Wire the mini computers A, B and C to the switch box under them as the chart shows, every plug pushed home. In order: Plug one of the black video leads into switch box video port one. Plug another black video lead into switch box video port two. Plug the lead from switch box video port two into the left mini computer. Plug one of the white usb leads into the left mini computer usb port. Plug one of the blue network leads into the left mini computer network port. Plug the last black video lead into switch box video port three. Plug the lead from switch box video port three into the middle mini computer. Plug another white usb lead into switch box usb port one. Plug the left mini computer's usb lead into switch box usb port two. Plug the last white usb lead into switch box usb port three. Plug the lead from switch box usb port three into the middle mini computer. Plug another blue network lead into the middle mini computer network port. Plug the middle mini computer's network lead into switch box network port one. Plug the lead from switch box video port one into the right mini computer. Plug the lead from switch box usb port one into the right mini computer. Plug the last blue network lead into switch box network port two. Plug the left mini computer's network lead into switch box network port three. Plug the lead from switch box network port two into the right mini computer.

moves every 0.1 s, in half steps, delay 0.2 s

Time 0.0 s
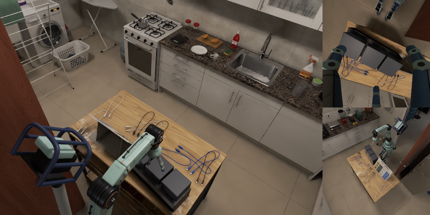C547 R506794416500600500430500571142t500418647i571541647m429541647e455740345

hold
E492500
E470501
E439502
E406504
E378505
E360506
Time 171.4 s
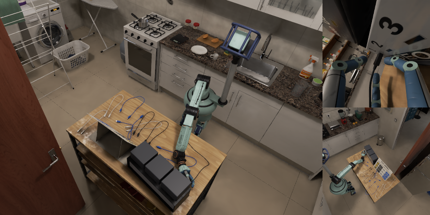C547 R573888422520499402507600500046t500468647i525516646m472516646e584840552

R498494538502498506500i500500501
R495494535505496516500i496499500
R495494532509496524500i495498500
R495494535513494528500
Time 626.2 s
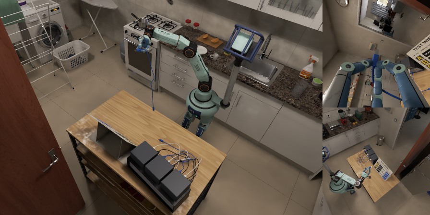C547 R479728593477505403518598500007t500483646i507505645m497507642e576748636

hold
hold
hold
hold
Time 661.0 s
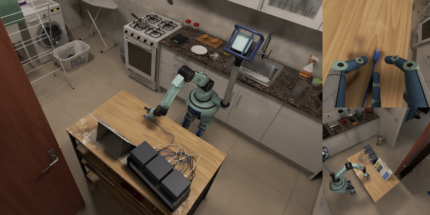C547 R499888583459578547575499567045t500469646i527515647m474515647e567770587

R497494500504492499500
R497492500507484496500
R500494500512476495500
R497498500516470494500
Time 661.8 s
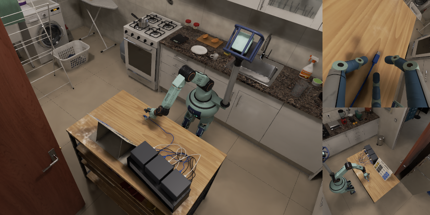C547 R498886583451574546555485582045t500469646i527515647m474515647e568769587

R499506498518472493500
R499508498515474493500
R497510500510480494500
R498510501509488495500
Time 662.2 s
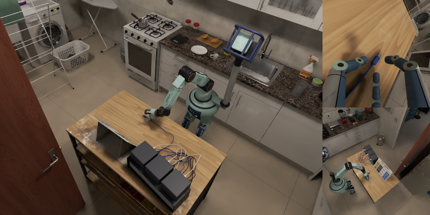C547 R497888583446572545535470589045t500469646i527515647m474515647e568770586

R498506501
hold
hold
hold
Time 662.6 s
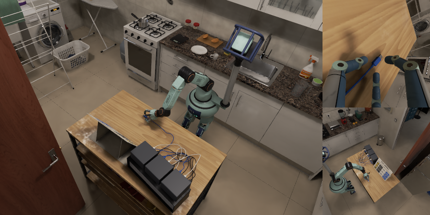C547 R496889583445571544527465590045t500469646i527515647m474515647e567771585

R492508518500498500500t500504500i495497500m504497500
R485514534
R486520533t500504500i495497500m505497500
R490522522t500504501i496498500
R495524512t500503499i495497498m505498498
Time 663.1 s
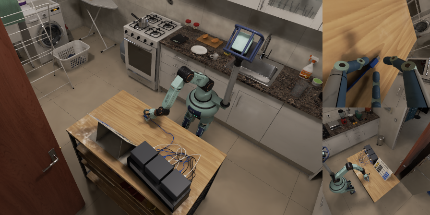C547 R494891588445571544526465590037t500473646i523513647m477513647e565772587

R498524504t500510496i487492494m513493494
R500518500t500501500i500501500m500500501
Ri504502502m496502502
Rt500493504
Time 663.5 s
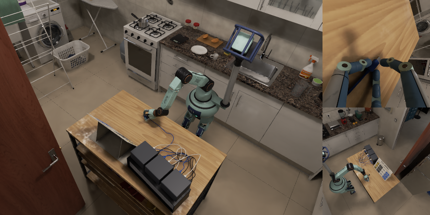C547 R493896590445571544526465590018t500482643i514508644m486508644e562775587

Rt500492505m493503503
Rt500491504m492503502
Rt500499503i495498500m500498502
Rt500501502m501498501
R498510501t500501502i495497500
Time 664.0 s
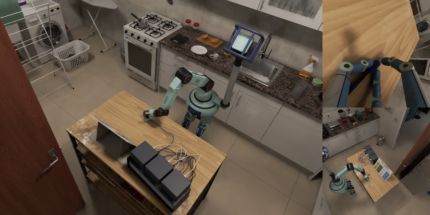C547 R494896590444571543526465590024t500483645i520511647m484511645e562775587

Rt500502501i495497500m503496500
R498508504t500499500i497498498m501496499
Rt500501499i494497496m505494497
Rt500504498i492495495m508492495
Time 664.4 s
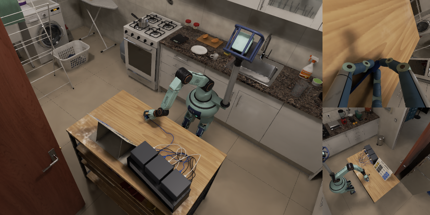C547 R493896589444571543526465590016t500487645i514508647m486511646e562775586

Rt500505498i493496496m508492495
hold
R500506503
R500508503
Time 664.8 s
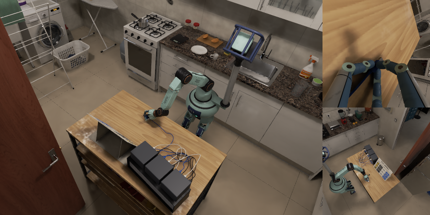C547 R493896589444571543526465590009t500487644i508504643m487510646e562775587

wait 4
Rm507491495
R500504503
R500498503
R500484503
R500462503t500504499i500500501m505492496
R500456500t500503499i503502502m504493497
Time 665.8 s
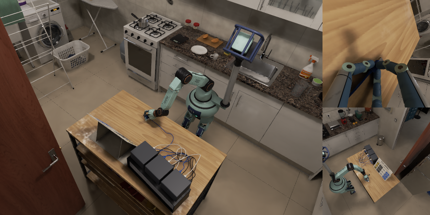C547 R493896590444571544526465590009t500487645i507504642m487510645e562775587

R502476499
R500494500t500502499m502495498
Ri502501501m501495499
hold
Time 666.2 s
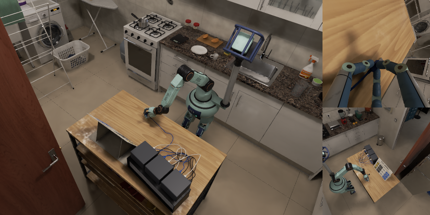C547 R493889590445571543526465590011t500486646i508505643m487509645e565770589

Rm501496499
R500490500
R500474500500498503500
R500460500
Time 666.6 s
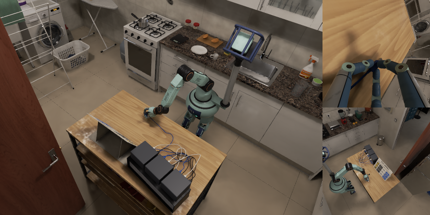C547 R493889590445571544526465590013t500485646i509506644m486508646e565770589

R500452500
R500456500m503497498
R500468500500500497500
R500482500
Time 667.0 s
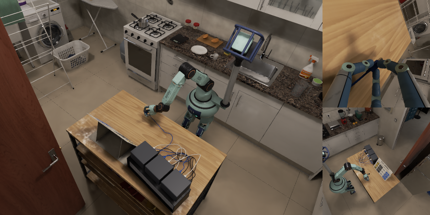C547 R493881590443570543525465590013t500485646i510506644m485508646e569765592

R500492500
hold
Rm503498499
hold
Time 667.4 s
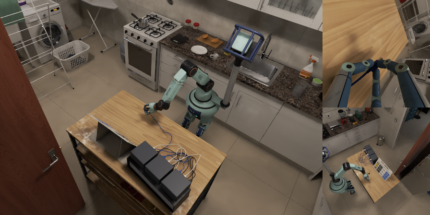C547 R493877590444571543525465590013t500485646i510506644m485508646e571762594

B500499500
B500494500
B500487500
B500480500
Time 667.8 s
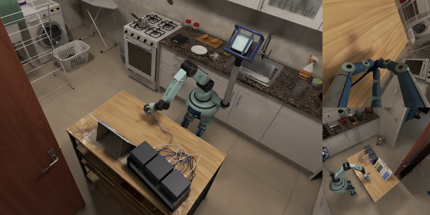C547 R493877590444571543525465590013t500485646i510506644m486509646e571762594

B500474500
B500470500
B500468500
B500466500
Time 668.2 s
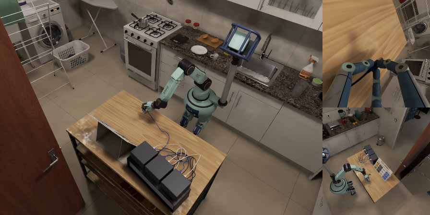C547 R487877595444571543525465590013t500485646i510506644m486509646e565762599

B500465500
B500466499
B500467499
B500471500
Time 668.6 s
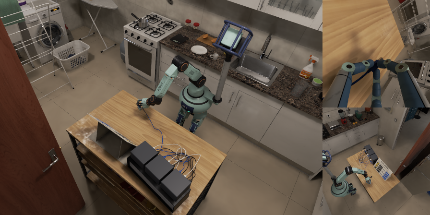C547 R476877605444571543525465590013t500485646i510506644m486509646e554762608

Rm504498498 B501475500
B501481500
B500487500
B500493500
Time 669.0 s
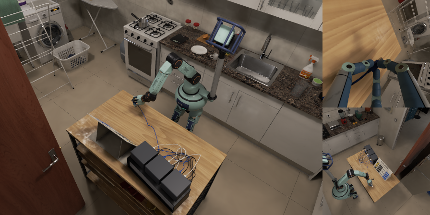C547 R466877613444571543525465590013t500485646i510506644m486509646e544762617

hold
hold
hold
hold
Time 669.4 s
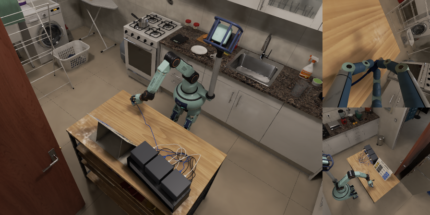C547 R463877616444571543525465590013t500485646i510506644m487510646e541762619

hold
Rt500503499m502497499
hold
R502488499498500501500t500506497i497498498m506495497
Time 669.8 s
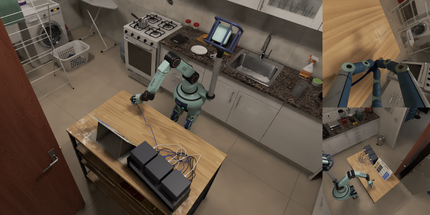C547 R463877615444571543525465590013t500485646i510506644m487510646e541762619

R503464497497500505500t500507497i495497497m508494496
R508438491494496508500
R516420478491492508500t500507497m509493496
R524416463491486505500t500509496i496497498m511491494
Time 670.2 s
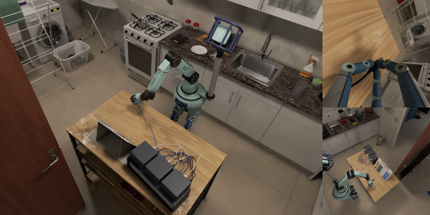C547 R463873615443571542526467591010t500486645i508504643m487510646e543760620

R533424450494480502500t500511495i494496497m513490492
R539434435496476498500t500512494i493496496m514488491
R542446427498472494500t500513493i493496496m515487490
R546456421499468493500m516487489
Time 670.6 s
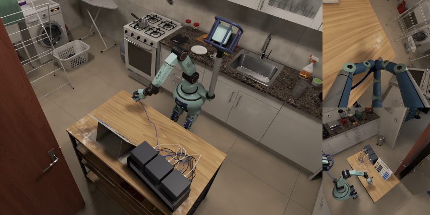C547 R468856607436570532517473595007t500487645i505503642m488510646e555750627

R547468420501466492500t500512493i496498497m514487490
R546476418502464490500t500511494i497499498m513488491
R543482415502464490500t500510494i498499499m512488491
R543490415502464490500
